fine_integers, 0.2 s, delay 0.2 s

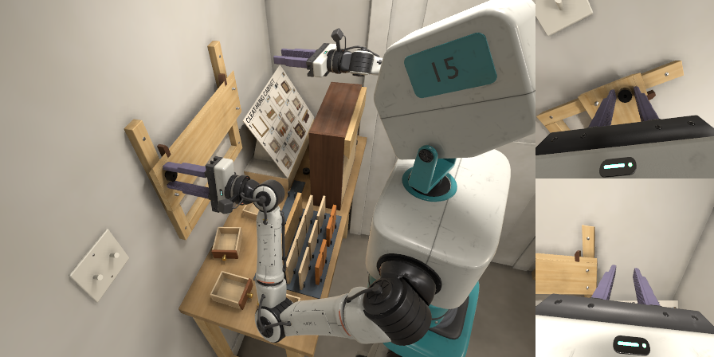R 603 -338 541, 100 3 -6, 3 -100 0, 40. L 622 191 475, 98 19 0, 5 -22 97, 42. Base. Camera 49 547 1040, 43 -56 -70, -85 -52 -11
60282,-33843,54100,-22672,-307,-21391,4020,62155,19076,47491,13017,12500,15108,4248,0,0,0

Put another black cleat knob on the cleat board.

60270,-33859,54108,-22664,-306,-21396,4075,62061,19096,47481,9910,14002,12550,3548,2,-1,0
